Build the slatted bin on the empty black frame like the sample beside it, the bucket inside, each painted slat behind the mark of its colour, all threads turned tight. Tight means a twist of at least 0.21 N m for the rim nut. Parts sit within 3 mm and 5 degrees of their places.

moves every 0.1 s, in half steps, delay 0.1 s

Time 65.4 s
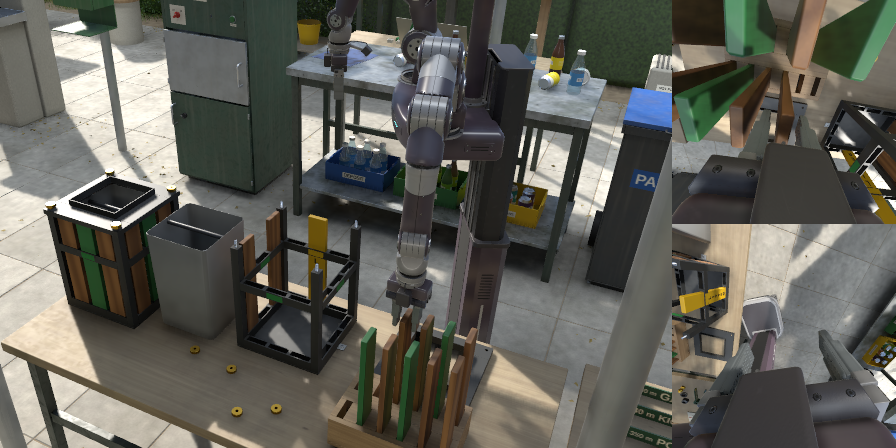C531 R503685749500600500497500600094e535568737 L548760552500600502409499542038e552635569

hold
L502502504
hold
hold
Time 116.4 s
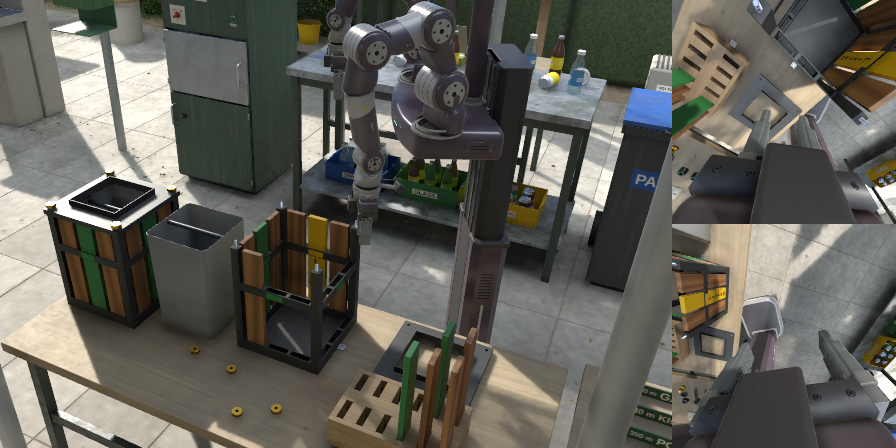C531 R503685749500600500497500600094e534567738 L524736610499600501485499599038e521609607

L559500409497462498500
L559500412498464499500
L561498413498464499500
L563498414497464498500
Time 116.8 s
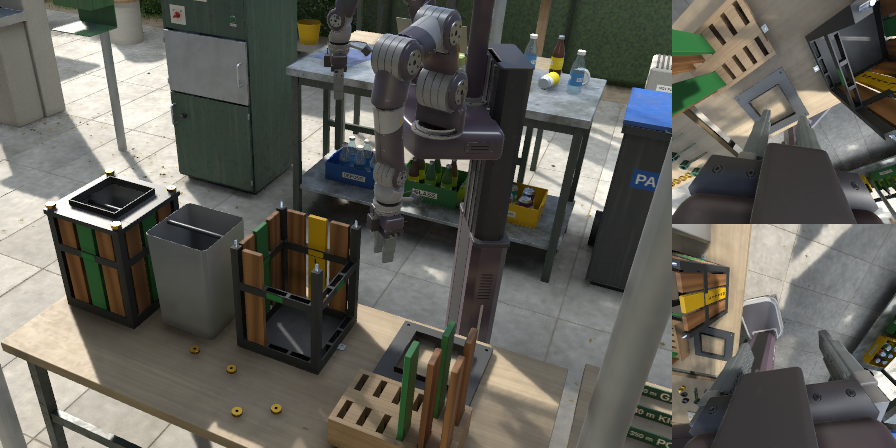C531 R503685749500600500497500600094e534567738 L537736590499600501459498591038e537609588

Re502500501 L561498416498464499500e562500443
Re501500498 L561496413498462499500e558500435
Re502500497 L561498413499464497500e556500441
L562498412498464499500e560506465
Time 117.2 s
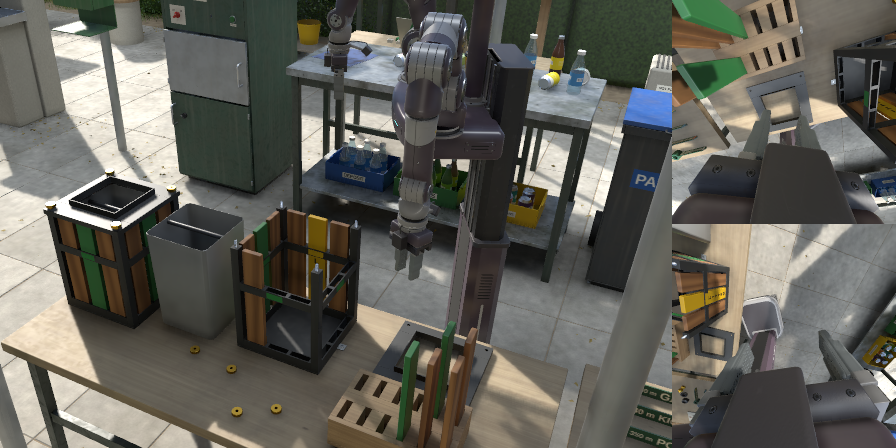C531 R503685749500600500497500600094e534567738 L550736572499600501436499577038e551608575

Re506504499 L561498413498464499500e559512484
L560500418500464500500
L556504427500466500500
L541510443498472499500
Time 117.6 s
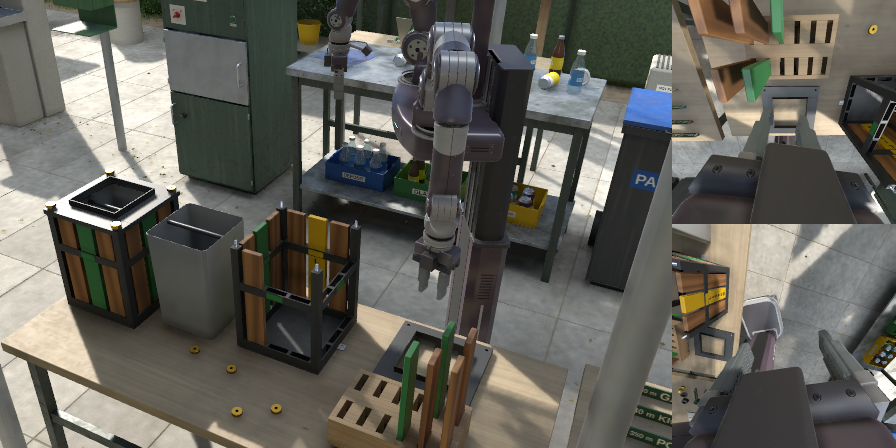C531 R503685749500600500497500600094e535568737 L563736553500600501418499557038e564611569

L528518459498478499500
L519534472498488499500
L516548480
L509566490498498499500
